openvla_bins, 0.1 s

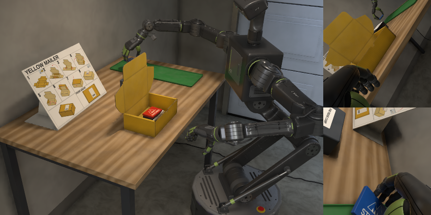R -178 -293 2111, -10 78 62, -85 26 -46, 49, tips 15 14 125, 21 79 125, 4 76 125, -13 71 122, -28 73 109. L 151 152 1408, -33 72 62, 50 68 -53, 60, tips 15 -9 125, 21 -84 125, 4 -84 125, -13 -85 122, -27 -87 109. Base. Camera 1655, 1 -88 -48

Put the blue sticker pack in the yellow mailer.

137 130 114 128 131 130 90 128 128 128 128 128 128 128 128 128 128 128 128 128 128 128 128 128 128 128 128 128 160 128 128 128 128 128 128 128 128 128 128 128 128 128 128 128 128 128 128
